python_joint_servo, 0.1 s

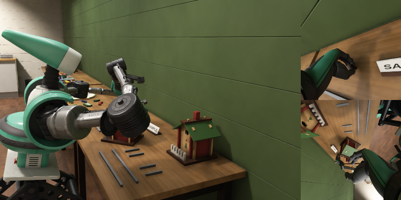R joints 120 57 -73 134 100 -56 -132, 413 11 365, 67 74 -3, -24 17 -95, 34, tips 15 22 124, 24 71 126, 6 72 125, -10 41 65, -22 39 60. L joints 95 53 -98 57 69 -48 44, 683 481 27, 0 0 -100, -88 -47 0, 5, tips 15 -36 124, 23 -59 125, 6 -52 124, -10 -40 62, -21 -40 56. Torso joints 195. Base. Camera -1 -1081 576, 42 88 -23, 91 -42 2
right.servo_j([2.093, 0.990, -1.282, 2.338, 1.744, -0.976, -2.308])
right.gripper.move(0.034)
right.move_thumb(0.015, 0.022, 0.124)
right.move_index(0.024, 0.071, 0.126)
right.move_middle(0.006, 0.072, 0.125)
right.move_ring(-0.010, 0.041, 0.065)
right.move_little(-0.022, 0.039, 0.060)
left.servo_j([1.666, 0.928, -1.706, 0.995, 1.206, -0.842, 0.760])
left.gripper.move(0.005)
left.move_thumb(0.015, -0.036, 0.124)
left.move_index(0.023, -0.059, 0.125)
left.move_middle(0.006, -0.052, 0.124)
left.move_ring(-0.010, -0.040, 0.062)
left.move_little(-0.021, -0.040, 0.056)
torso.move(0.195)
base.move(0.000, 0.000, 0.000)

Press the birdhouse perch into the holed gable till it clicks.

right.move_thumb(0.015, 0.022, 0.125)
right.move_index(0.024, 0.071, 0.125)
right.move_middle(0.006, 0.071, 0.125)
right.move_little(-0.022, 0.039, 0.059)
left.gripper.move(0.000)
left.move_thumb(0.016, -0.043, 0.122)
left.move_index(0.022, -0.054, 0.123)
left.move_middle(0.006, -0.050, 0.123)
left.move_ring(-0.010, -0.040, 0.059)
left.move_little(-0.021, -0.041, 0.054)
